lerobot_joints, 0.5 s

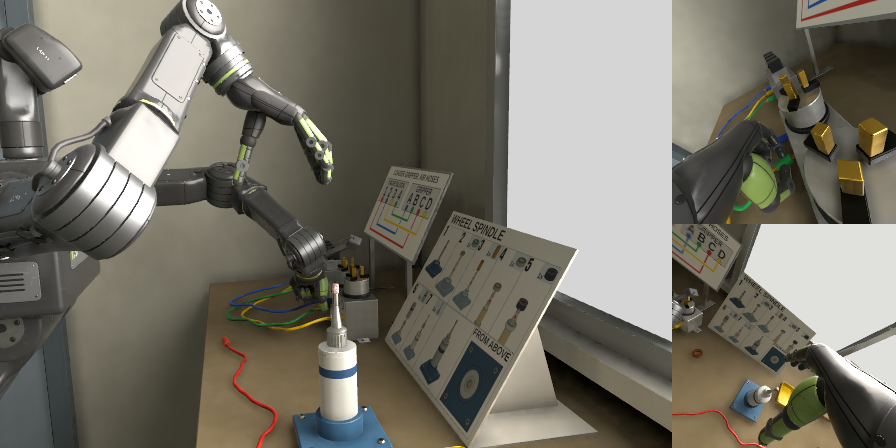R joints 99 55 -50 111 -99 111 -131, 430 -264 368, 0 0 -100, 100 0 0, 96, tips 15 -12 123, 21 106 124, 4 106 125, -13 107 122, -28 104 102. L joints 91 11 -115 74 -110 102 -21, 557 159 34, 21 12 -97, 3 -99 -11, 2, tips 17 -34 106, 19 -58 108, 7 -45 63, -10 -43 56, -22 -41 51. Torso joints 414. Base. Camera 352 -1050 418, 19 97 -15, 98 -20 -3
{"right_j1.pos": 99.1, "right_j2.pos": 55.3, "right_j3.pos": -49.7, "right_j4.pos": 111.4, "right_j5.pos": -99.1, "right_j6.pos": 110.9, "right_j7.pos": -131.1, "right_grip.pos": 100, "right_thumb_x.pos": 14.9, "right_thumb_y.pos": -12.0, "right_thumb_z.pos": 123.1, "right_index_x.pos": 21.1, "right_index_y.pos": 105.6, "right_index_z.pos": 124.2, "right_middle_x.pos": 3.9, "right_middle_y.pos": 106.3, "right_middle_z.pos": 125.3, "right_ring_x.pos": -12.6, "right_ring_y.pos": 106.7, "right_ring_z.pos": 121.6, "right_little_x.pos": -28.2, "right_little_y.pos": 104.4, "right_little_z.pos": 102.2, "left_j1.pos": 91.4, "left_j2.pos": 10.9, "left_j3.pos": -114.8, "left_j4.pos": 74.4, "left_j5.pos": -110.0, "left_j6.pos": 102.3, "left_j7.pos": -20.5, "left_grip.pos": 2, "left_thumb_x.pos": 17.4, "left_thumb_y.pos": -34.3, "left_thumb_z.pos": 105.6, "left_index_x.pos": 19.0, "left_index_y.pos": -57.5, "left_index_z.pos": 107.6, "left_middle_x.pos": 6.7, "left_middle_y.pos": -44.6, "left_middle_z.pos": 62.6, "left_ring_x.pos": -10.3, "left_ring_y.pos": -43.0, "left_ring_z.pos": 56.2, "left_little_x.pos": -21.9, "left_little_y.pos": -41.5, "left_little_z.pos": 50.7, "t1.pos": 413.8, "forward.pos": 0.0, "left.pos": 0.0, "turn_left.pos": 0.0}

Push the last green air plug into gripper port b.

{"right_j1.pos": 99.2, "right_j2.pos": 55.4, "right_j3.pos": -49.6, "right_j4.pos": 111.5, "right_j5.pos": -99.0, "right_j6.pos": 111.0, "right_j7.pos": -131.1, "right_grip.pos": 100, "right_thumb_x.pos": 14.9, "right_thumb_y.pos": -12.0, "right_thumb_z.pos": 123.1, "right_index_x.pos": 21.1, "right_index_y.pos": 105.6, "right_index_z.pos": 124.3, "right_middle_x.pos": 3.9, "right_middle_y.pos": 106.3, "right_middle_z.pos": 125.3, "right_ring_x.pos": -12.6, "right_ring_y.pos": 106.7, "right_ring_z.pos": 121.6, "right_little_x.pos": -28.2, "right_little_y.pos": 104.3, "right_little_z.pos": 102.2, "left_j1.pos": 92.1, "left_j2.pos": 12.6, "left_j3.pos": -114.5, "left_j4.pos": 79.7, "left_j5.pos": -109.4, "left_j6.pos": 103.9, "left_j7.pos": -17.2, "left_grip.pos": 0, "left_thumb_x.pos": 18.7, "left_thumb_y.pos": -38.8, "left_thumb_z.pos": 103.7, "left_index_x.pos": 19.9, "left_index_y.pos": -50.9, "left_index_z.pos": 104.9, "left_middle_x.pos": 6.7, "left_middle_y.pos": -44.7, "left_middle_z.pos": 62.6, "left_ring_x.pos": -10.7, "left_ring_y.pos": -42.5, "left_ring_z.pos": 55.8, "left_little_x.pos": -21.4, "left_little_y.pos": -41.5, "left_little_z.pos": 50.6, "t1.pos": 413.8, "forward.pos": 0.2, "left.pos": 0.0, "turn_left.pos": 0.0}
